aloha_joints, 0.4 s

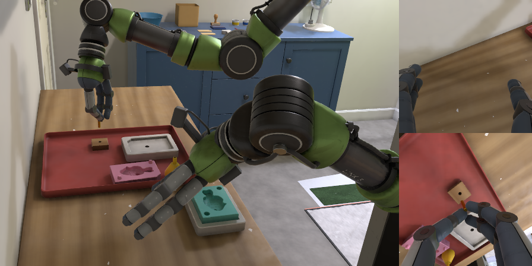R joints 15 30 78 32 -102 113, 621 -330 96, -14 -10 -98, -46 -87 16, 0, tips 0 -6 145, 12 9 147, -12 6 146. L joints 4 -1 122 43 -95 57, 569 160 167, 74 -9 -67, -34 -91 -25, 126, tips 0 75 145, 12 -74 147, -12 -74 147. Torso joints 684. Base. Camera 649 675 532, -24 -87 -43, -97 24 6
[0.068, -0.011, 2.125, 0.742, -1.658, 0.996, 1.00, 0.000, 0.075, 0.145, 0.012, -0.074, 0.147, -0.012, -0.074, 0.147, 0.267, 0.522, 1.358, 0.552, -1.780, 1.971, 0.00, 0.000, -0.006, 0.145, 0.012, 0.009, 0.147, -0.012, 0.006, 0.146, 0.684, 0.000, 0.000, 0.000]

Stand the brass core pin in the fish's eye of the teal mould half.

[0.069, -0.012, 2.126, 0.743, -1.658, 0.996, 1.00, 0.000, 0.075, 0.145, 0.012, -0.074, 0.147, -0.012, -0.074, 0.147, 0.198, 0.421, 1.523, 0.546, -1.812, 2.035, 0.00, 0.000, -0.004, 0.144, 0.012, 0.005, 0.146, -0.012, 0.005, 0.146, 0.684, 0.000, 0.000, 0.000]
